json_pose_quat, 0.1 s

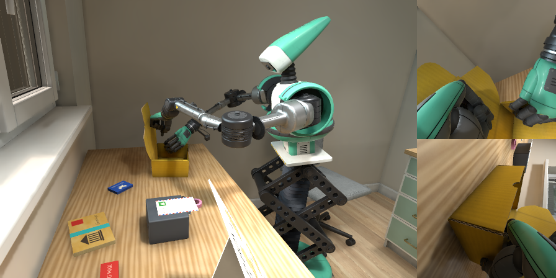R 586 -86 46, 79 -7 -61, 1 100 -10, 4, tips 11 39 121, 21 58 124, 5 58 124, -12 58 122, -28 59 110. L 610 -14 148, 14 -19 -97, -58 78 -24, 0, tips 22 -45 81, 17 -48 125, 6 -44 74, -10 -40 66, -22 -39 60. Base. Camera 413 1108 495, -1 -95 -31, -100 0 5
{"right": {"position": [0.586, -0.086, 0.046], "rotation": [0.437, -0.017, 0.898, -0.047], "gripper": 0.004, "thumb": [0.011, 0.039, 0.121], "index": [0.021, 0.058, 0.124], "middle": [0.005, 0.058, 0.124], "ring": [-0.012, 0.058, 0.122], "little": [-0.028, 0.059, 0.110]}, "left": {"position": [0.610, -0.014, 0.148], "rotation": [0.035, -0.309, 0.944, -0.114], "gripper": 0.000, "thumb": [0.022, -0.045, 0.081], "index": [0.017, -0.048, 0.125], "middle": [0.006, -0.044, 0.074], "ring": [-0.010, -0.040, 0.066], "little": [-0.022, -0.039, 0.060]}, "base": [0.000, 0.000, 0.000]}

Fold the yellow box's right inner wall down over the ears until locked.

{"right": {"position": [0.588, -0.088, 0.036], "rotation": [0.430, -0.016, 0.901, -0.053], "gripper": 0.000, "thumb": [0.019, 0.065, 0.108], "index": [0.020, 0.045, 0.119], "middle": [0.005, 0.053, 0.121], "ring": [-0.012, 0.054, 0.120]}, "left": {"position": [0.611, -0.014, 0.147], "rotation": [0.034, -0.309, 0.944, -0.113], "thumb": [0.021, -0.045, 0.080], "middle": [0.006, -0.043, 0.074], "little": [-0.023, -0.039, 0.060]}}
